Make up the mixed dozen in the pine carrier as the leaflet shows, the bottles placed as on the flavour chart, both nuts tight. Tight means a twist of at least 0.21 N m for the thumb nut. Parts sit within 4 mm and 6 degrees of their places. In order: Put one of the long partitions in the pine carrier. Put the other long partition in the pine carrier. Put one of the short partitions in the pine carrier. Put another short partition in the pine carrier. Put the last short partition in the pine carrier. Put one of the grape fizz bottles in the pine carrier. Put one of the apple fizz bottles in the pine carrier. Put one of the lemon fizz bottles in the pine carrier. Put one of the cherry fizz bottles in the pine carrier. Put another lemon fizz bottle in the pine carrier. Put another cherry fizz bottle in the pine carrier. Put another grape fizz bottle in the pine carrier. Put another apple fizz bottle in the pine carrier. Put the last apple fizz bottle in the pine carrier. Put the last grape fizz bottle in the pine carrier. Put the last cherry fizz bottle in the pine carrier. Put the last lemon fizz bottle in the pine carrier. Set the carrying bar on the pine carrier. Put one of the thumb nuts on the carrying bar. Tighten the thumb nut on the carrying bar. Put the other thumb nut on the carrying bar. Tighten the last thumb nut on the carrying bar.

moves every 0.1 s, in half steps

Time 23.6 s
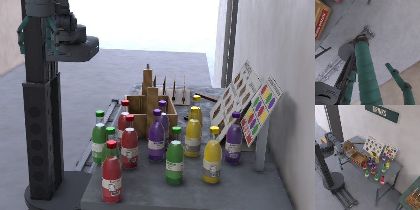C518 R394578651500600499491499400128e397494709

R500500500500500500460
R510500510500500500460
R526500528500500500460
R547502547500504500460
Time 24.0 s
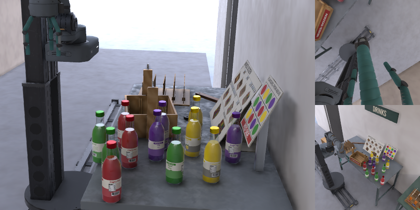C518 R398578655500600499491499400112e398493712

R564508563500510500460
R576516574500516500460
R584520583501520501460
R589522587503524500460
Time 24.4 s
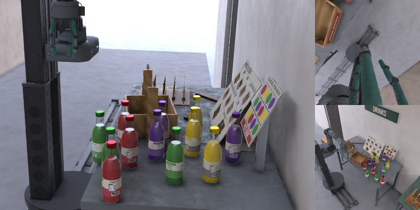C518 R415582671499600499478498403076e406491726

R589524587503526500460
R587526588503530500460
R587526588501532499466
R589526587501532499500
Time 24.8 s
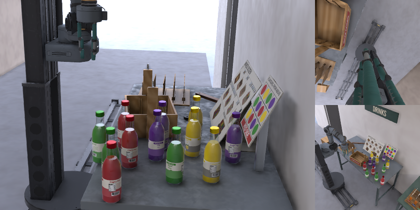C518 R432587688499600499459499409044e413490740

R589526587500534500500
R587528585501536501500
R586528587501536499500
R587530588501536499500
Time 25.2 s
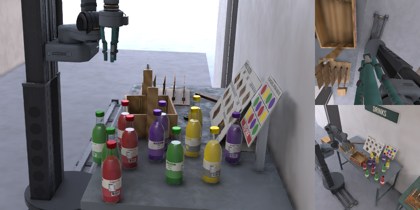C518 R452593708499600499436499423028e422490749

R586530587501538499500
R587530585501538499500
R589530587500538497500
R587530585500538497500
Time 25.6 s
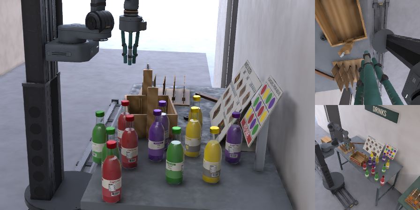C518 R474601729499600500415499447028e435490755

R587530585500538497500
R589530584500536497500
R590532585500534497500
R590532585500532497500
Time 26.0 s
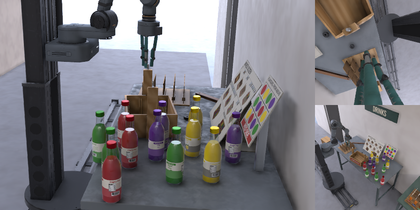C518 R493608748499600500404499472028e453492762

R589532584500532497500
R589532584500530497500
R589534584500528497500
R589536584500526497500
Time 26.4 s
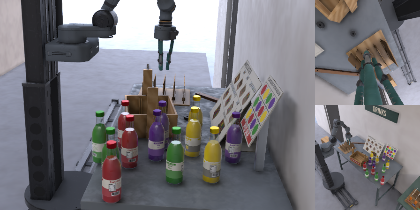C518 R512616767498600499400498494028e472498772

R589536584501522496500
R584534580501518496500
R578534571500514497500
R567532560500508497500
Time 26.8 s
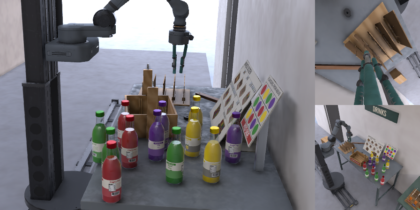C518 R530624785498600499400498507028e487509783

R551526545
R533518526
R519510512
R510506504
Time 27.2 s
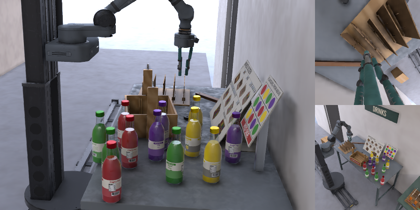C518 R536628790499600499400499508028e492515788

hold
hold
hold
hold
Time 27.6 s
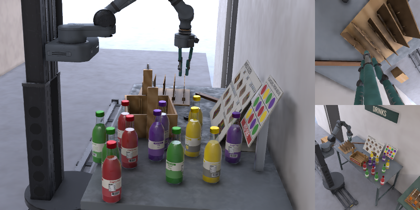C518 R536628790500600500400500507028e492515788

hold
R500500497
hold
hold
hold
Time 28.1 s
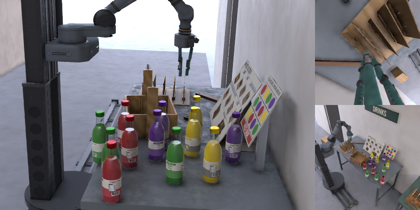C518 R536628790500600500400500507028e492515787

R504518501
R507536501
R509548503
R510550504
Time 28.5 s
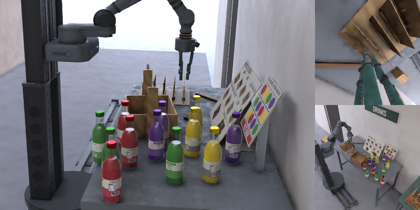C518 R537635790499600500400499507028e496520788

R509538503
R504522501
R503510500
hold
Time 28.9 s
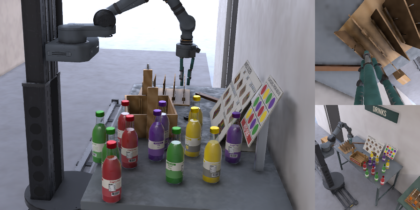C518 R539640791500600500400500507028e499524788

hold
hold
R500500500500500500472
hold
hold
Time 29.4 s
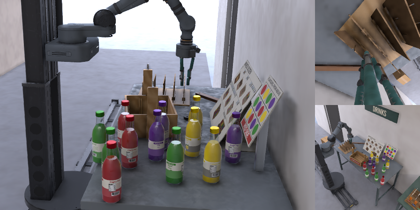C518 R539641791500600500400500507022e499524788

hold
hold
hold
hold
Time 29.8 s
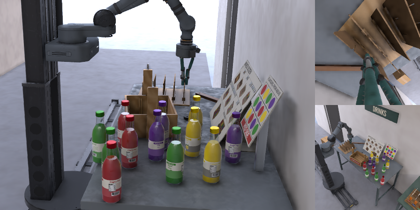C518 R539641791500600500400500507008e499524788

hold
R500486500
R500464500
R499438499
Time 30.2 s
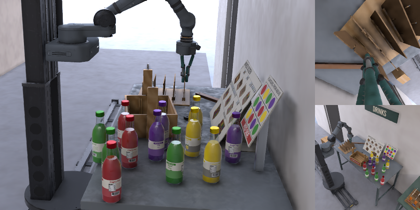C518 R539635791500600500400500507007e497521788

R499416499
R497404492
R491400478
R483408451
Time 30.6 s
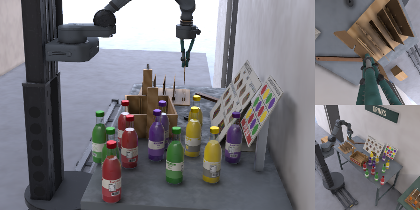C518 R538617788501600500400501507007e488510786

R472424422501498501500
R466436402
R465442395500496503500
R463446396
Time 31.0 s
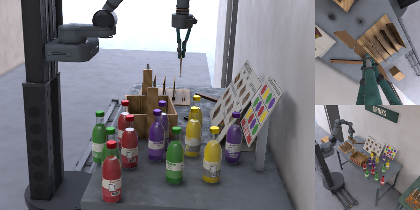C518 R531601769501600500400501505007e478502774

R463448396499494501500
R462448395499494501500
R462448392500494503500
R463450393501494501500
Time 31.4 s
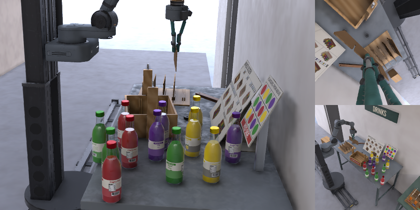C518 R522588743500600500400500500007e469497762

R463452393501494501500
R463452393499494501500
R465454395499494501500
R465454395500494500500
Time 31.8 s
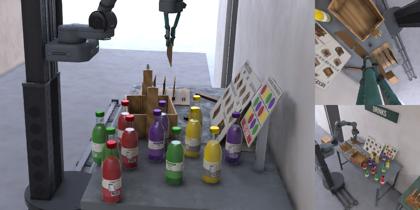C518 R513577720500600500400500495007e463496750

R465456392500494500500
R463458391499496501500
R463460391499496501500
R466474399
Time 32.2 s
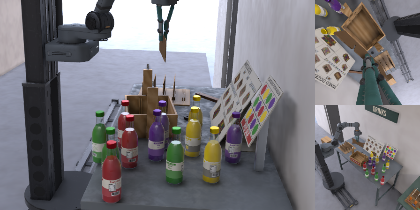C518 R505568696500600500400500492007e460498736

R469500410500498500500
R478540435
R491586469
R498614496
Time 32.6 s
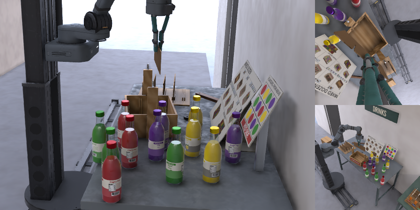C518 R501577684500600501400500491007e460501726

R502622504
R503616503
R501606501
R500592503
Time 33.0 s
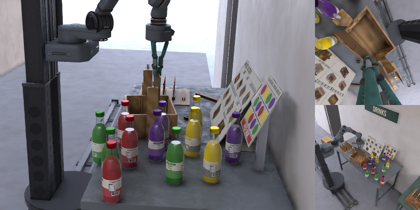C518 R501605684499600501400499491007e465505724

R500572503
R502548504
R500528503
R500512500
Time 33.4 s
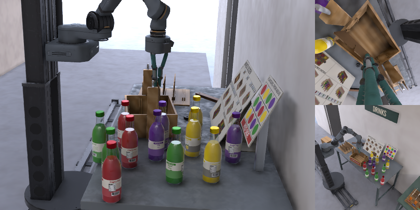C518 R501615685500600500400500491007e468508721

hold
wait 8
R500500503
hold
hold
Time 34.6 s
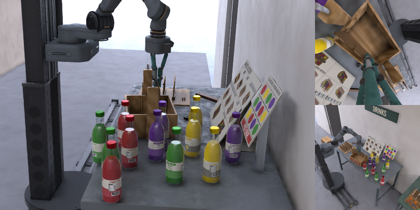C518 R501615685500600500400500491007e468508721

hold
R501502499
R503506497
R504508496499502499500
R504510498
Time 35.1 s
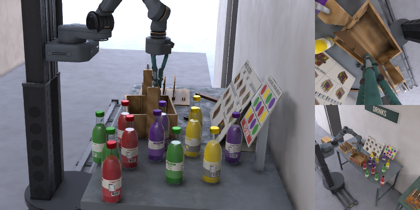C518 R502616685500600500400500491007e469509721

R503510500
R500510500
R499512499
R499512499
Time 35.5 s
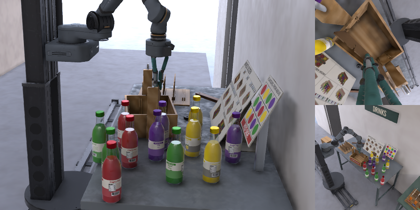C518 R502618685501600500400501492007e470510720

R500514500
R501514501
R501514501
R500514500
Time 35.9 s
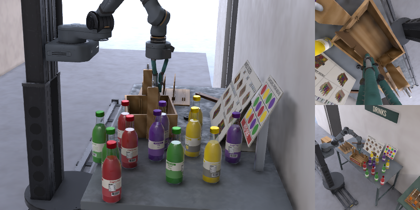C518 R502620684501600501400501492007e470511719

R499516501
hold
hold
hold
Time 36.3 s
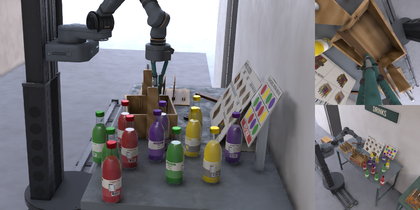C518 R502622684501600500400501492007e471512719

R501490501
R501478501
R499470501
R499470499
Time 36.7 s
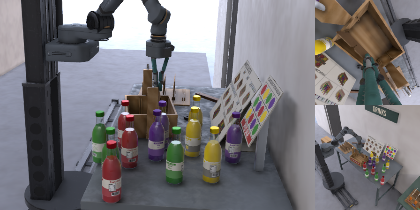C518 R502618685501600499400501492007e470510720

R499478499
R500488500
R500496500
R500498500
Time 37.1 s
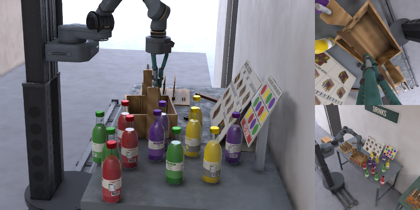C518 R502615684501600499400501492007e469508721

hold
hold
hold
R500504500493500499500
R500508500480500498500
